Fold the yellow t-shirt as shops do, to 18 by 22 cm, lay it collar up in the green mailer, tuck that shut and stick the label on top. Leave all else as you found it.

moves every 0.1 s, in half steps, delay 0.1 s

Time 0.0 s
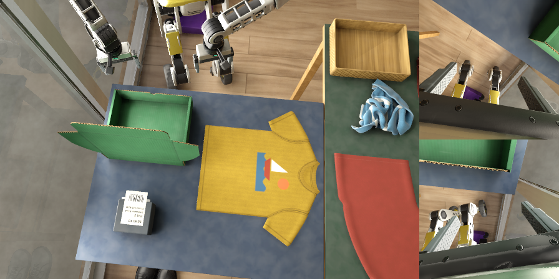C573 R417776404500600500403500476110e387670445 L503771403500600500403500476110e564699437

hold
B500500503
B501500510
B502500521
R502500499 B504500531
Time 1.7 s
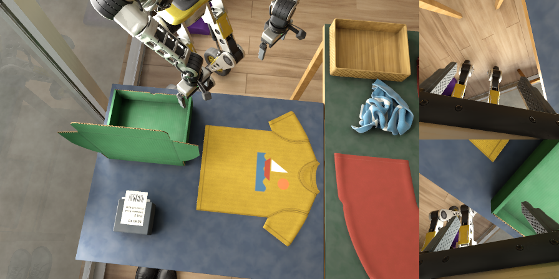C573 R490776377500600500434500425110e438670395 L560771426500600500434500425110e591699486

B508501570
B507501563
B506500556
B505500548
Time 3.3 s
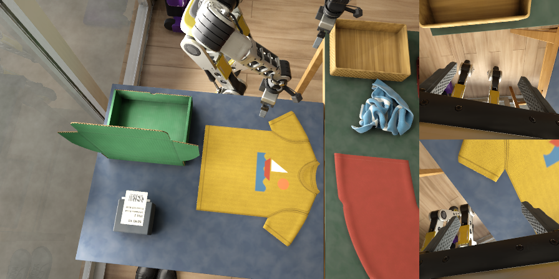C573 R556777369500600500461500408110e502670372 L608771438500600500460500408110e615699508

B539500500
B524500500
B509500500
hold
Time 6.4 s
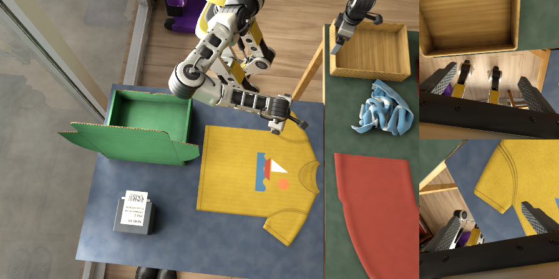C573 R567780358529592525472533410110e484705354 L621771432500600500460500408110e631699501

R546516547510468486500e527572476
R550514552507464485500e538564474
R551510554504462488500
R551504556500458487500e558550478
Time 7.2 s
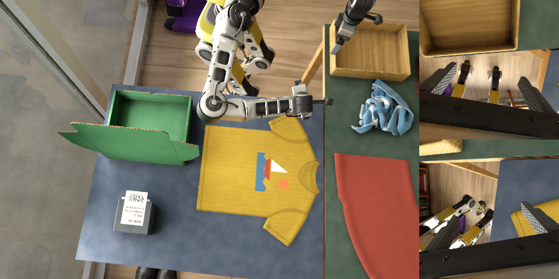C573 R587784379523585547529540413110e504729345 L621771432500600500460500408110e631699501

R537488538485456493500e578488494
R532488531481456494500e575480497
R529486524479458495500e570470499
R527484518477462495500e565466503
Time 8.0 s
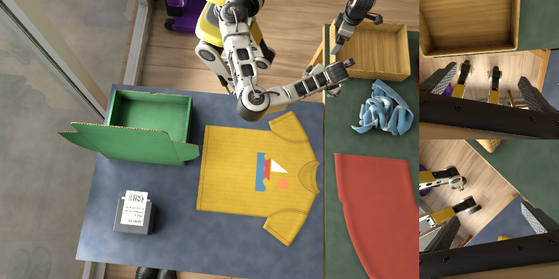C573 R601778390505596529578515439110e533719344 L621771432500600500460500408110e631699501

R515482488477478500500e532456514
R512482487478480499500e526458514
R511484488481482500500e522464514
R509484488483486500500e517468513
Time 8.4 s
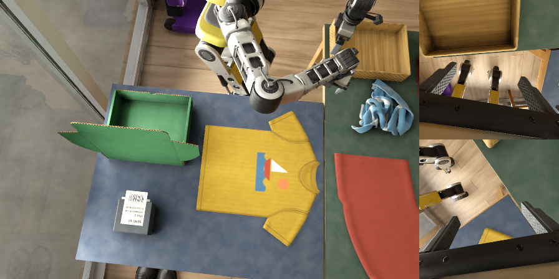C573 R604774388501599513587505451110e540709347 L621771432500600500460500408110e631699501

R507486489485490501500e515474512
R506488492487494500500e512482509
R504492492492496501500e506486506
Re501488504
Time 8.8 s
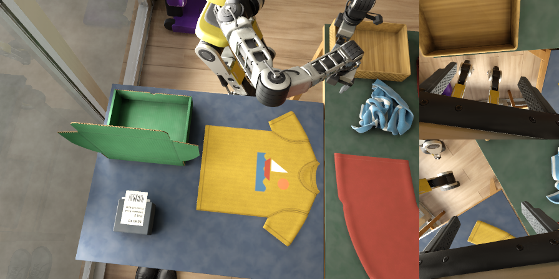C573 R606771386500600502591501458110e544704350 L621771432500600500460500408110e631699501

R499498498498498501500
R500500500
R501500502500500500500
hold
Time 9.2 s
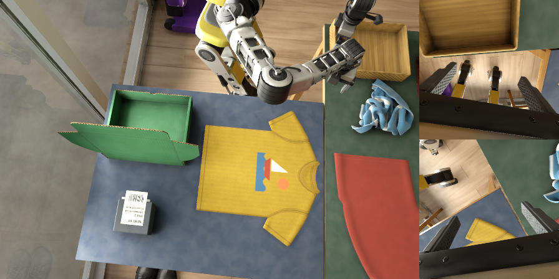C573 R606771385500600500592500460110e544702350 L621771432500600500460500408110e631699501

R500500500
B500500495
B501500488
B502500479
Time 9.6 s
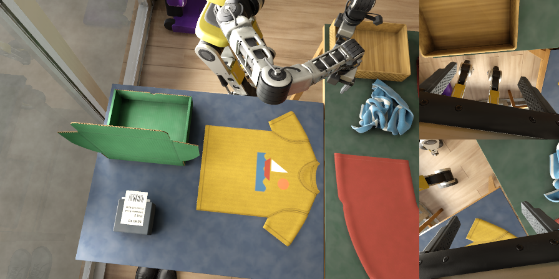C573 R605771385500600500591500459110e544702350 L621771431500600500459500409110e631699501

L499500498 B502500470
R499500498 B503500462
B504500455
B505500448
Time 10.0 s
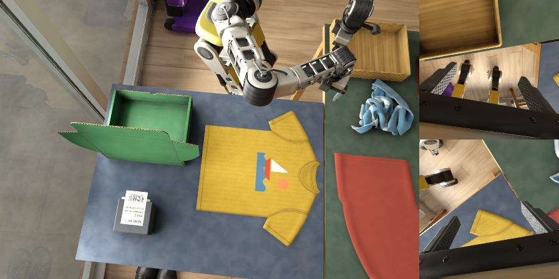C573 R597771377500600500587500450110e534702349 L617771422500600500451500413110e634699492

B505500441
B505499436
B506499430
R497500499 L499500498 B506499426
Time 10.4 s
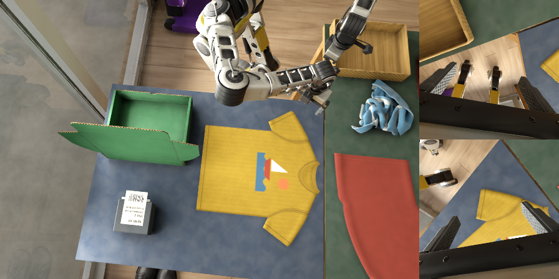C573 R581771365500600500577500436110e515702349 L609771406500600500436500423110e637699473

B506500422
B507500419
L498500501 B507500417
B507499416
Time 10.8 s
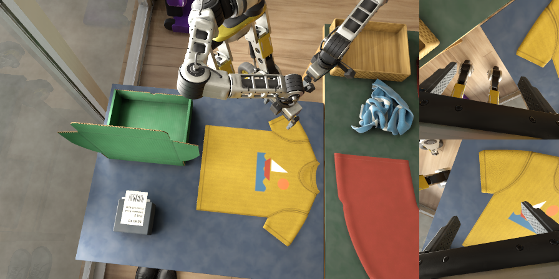C573 R556771355500600500560500420110e489702354 L593771388500600500420500440110e637699447

B507499415
B507499416
B507500417
B507500420
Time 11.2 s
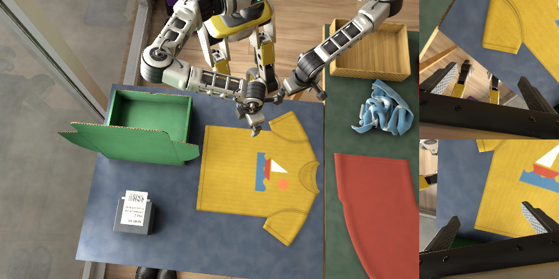C573 R529771350500600500538500407110e463702366 L572771373500600500408500462110e629699419

B507500423
B506499427
B506499431
B505500437
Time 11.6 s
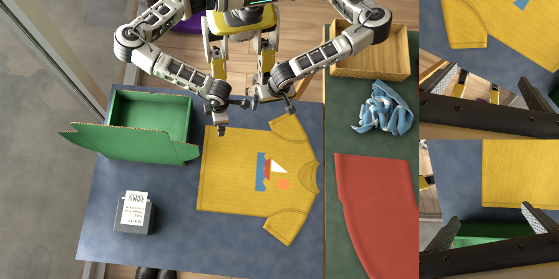C573 R503771352500600500516500401110e443703383 L551771365500600500401500483110e617699396

R502500499 B505500443
B504500450
L502500499 B504500457
B503500464
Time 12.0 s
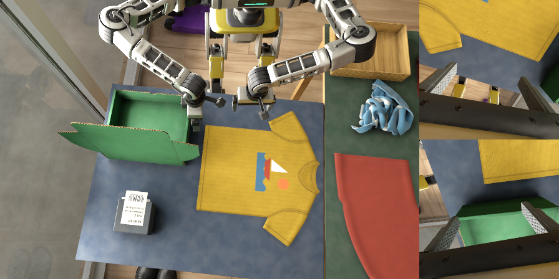C573 R486771357500600500500500400110e431702398 L535771361500600500400500500110e604699381

B502500472
R502500499 B501500481
B501500489
L503500501
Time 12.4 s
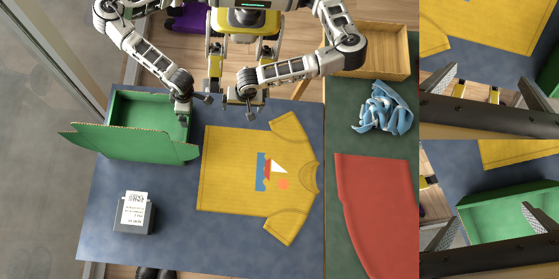C573 R478771360500600500492500400110e425702406 L528771361500600500400500507110e597699375

hold
hold
hold
hold
R502500499 L506500498500496500500
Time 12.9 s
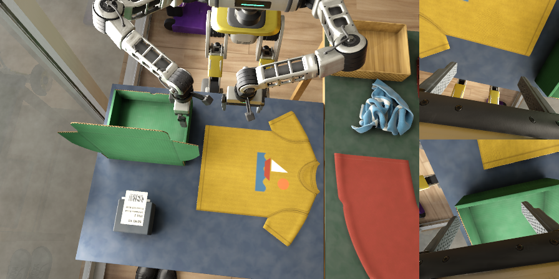C573 R478771360500600500492500400110e425702407 L527771361500600500400500507110e596699374

R505500496500500500495 L513500495500490500495
R511500494 L521500493500484500500
R514500493500500500491 L526502491500480500491
R516502490 L534504488500476500500
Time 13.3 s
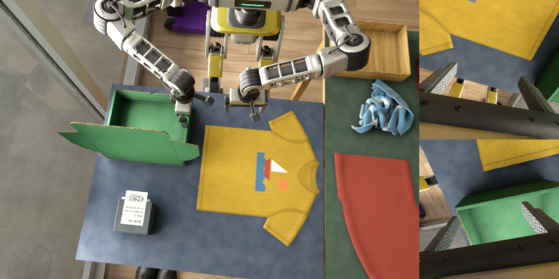C573 R480771359500600500492500400110e426702406 L531771360500600500400500499110e599699375

R516502490500500500486 L537504485500472500486
R518502490 L539504484500470500500
R517502488500500500496 L541506484500470500496
R517504488 L541508484500470500500
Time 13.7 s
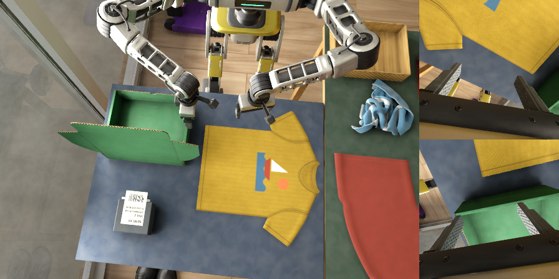C573 R483771357500600500492500400092e429702403 L539772357500600500402500478092e605699376

R514504486500502500495 L540508482500470500495
R515506488 L542510481500470500500
R514506486499500498496 L542510481500470500496
R514506486 L542512481500472500500e527498510
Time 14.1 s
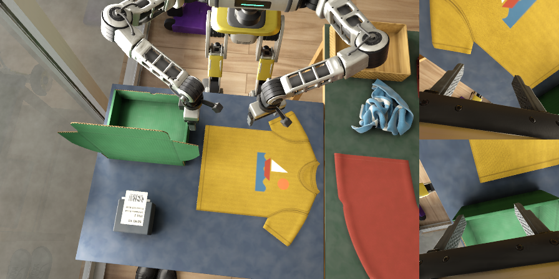C573 R486772354500600500491500400083e432703400 L547774353500600500410500457083e612700377

R514506486500500500495 L542512481500472500495
R514508486 L542512481500470500500
R514508486500500500496 L544516480499470498496
R512510485 L543516478499470498500
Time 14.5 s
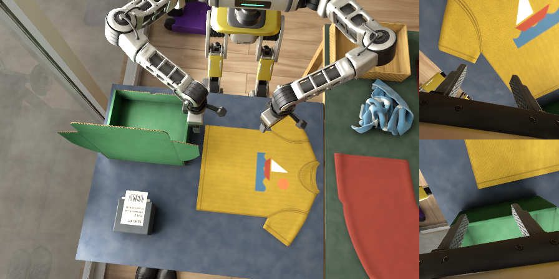C573 R489774351500600500491500400074e435703397 L556777349500600500421500439074e618700379

R512510485498500501495 L543516478500470500495
R512510485 L543518478500470500500
R514510485500500500496 L545520478500470500496
R514512485 L545520478500470500500
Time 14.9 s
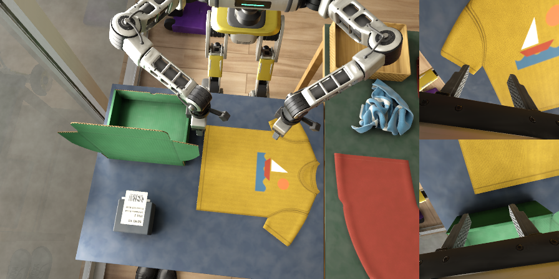C573 R492776348500600500491500400065e438705394 L566780344500600500437500423065e623702381

R512514485500500500495 L545520478500470500495
R512514485 L545520478500472500500
R509516484500502500495e516502490 L545522478500472500495
R511524483 L545528476500470500500e513508506
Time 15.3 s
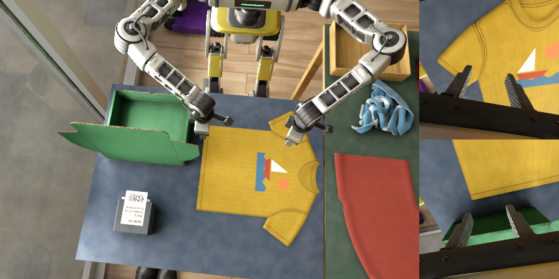C573 R495779345500600500491500400055e442706391 L575785340500600500455500411055e628705382

R511536483500500500495 L546534475500470500495
R509556484 L546542475500472500500
R509570482498500501496 L546550475500474500496
R509574484 L543552477499476498500
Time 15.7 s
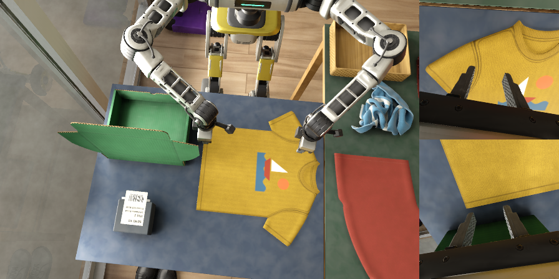C573 R497790341500600500491500400046e447712387 L586794334500600500477500403046e631710383

R505568485e521534486 L539548478499478498500e508540497
R505552490 L530536483500484500500e509534501
R504536492 L521524488498488501500e504522499
R502518495 L508512493
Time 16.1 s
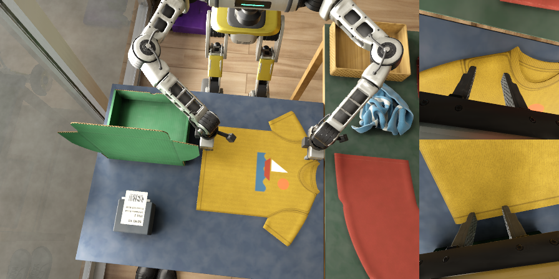C573 R498801339500600500491500400046e450718385 L593802330500600501489500401046e631716383

R499506498500500500497 L501504497500498500497
R500500500500500500497 L500500500500500500497
hold
hold
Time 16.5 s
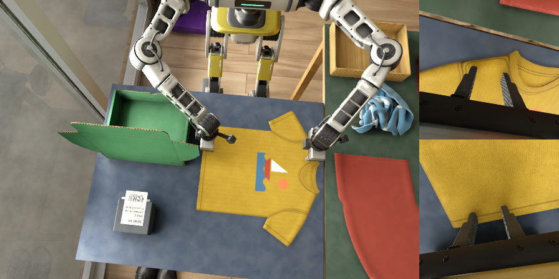C573 R498803338500600500491500400043e451719385 L593803330500600500491500400043e632717383

hold
R498502501 L500502500
R500506500 L500506500
R500510500 L500508500
R500512500 L500508500
R500512500 L500508500
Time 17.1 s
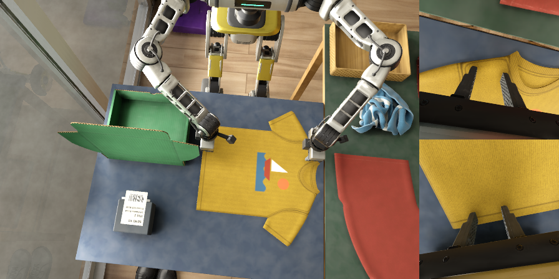C573 R498804338500600500491500400043e451720384 L593804330500600500491500400043e632717382

R500510500 L500508500
R500506500 L500506500
R500508500 L500504500
hold
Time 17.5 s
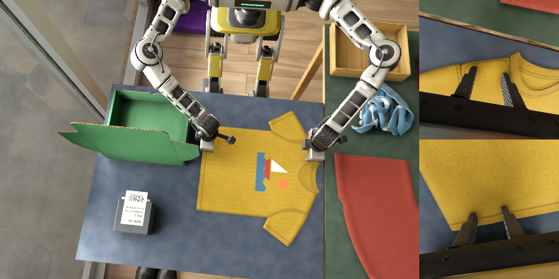C573 R498805338500600500491500400043e451721384 L593805330500600500491500400043e631718382

L500504500
R500506500
L500504500
L500506500
hold
R500508500500500500496 L500506500500500500496
hold
R500506500
